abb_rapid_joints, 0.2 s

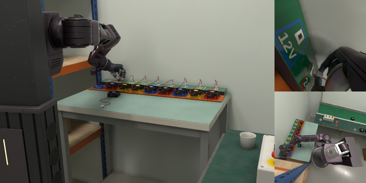R joints 86 6 -125 54 50 -78 71, 647 -158 31, -7 -63 -77, 96 -25 12, 3, tips 14 27 90, 15 48 92, 5 37 55, -9 35 49, -18 34 44. Torso joints 616. Base. Camera -884 -584 379, 94 22 -25, 22 -98 -3
MoveAbsJ [86.0,6.0,-124.8,54.2,50.3,-78.4,70.7], vmax, fine, tool0;
g_MoveTo 3.3;
Set_thumb [14.1,26.7,90.1];
Set_index [15.4,48.3,92.0];
Set_middle [5.3,36.9,54.9];
Set_ring [-8.6,35.1,48.9];
Set_little [-18.0,34.0,44.3];
Set_torso [616.0];
Set_base [0.0,0.0,0.0];

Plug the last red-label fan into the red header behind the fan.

MoveAbsJ [85.8,5.2,-124.6,53.1,50.5,-78.4,70.3], vmax, fine, tool0;
g_MoveTo 0.0;
Set_thumb [15.1,32.7,87.2];
Set_index [16.3,41.8,88.4];
Set_middle [5.2,37.5,53.8];
Set_ring [-8.7,35.6,47.7];
Set_little [-18.1,35.0,43.4];
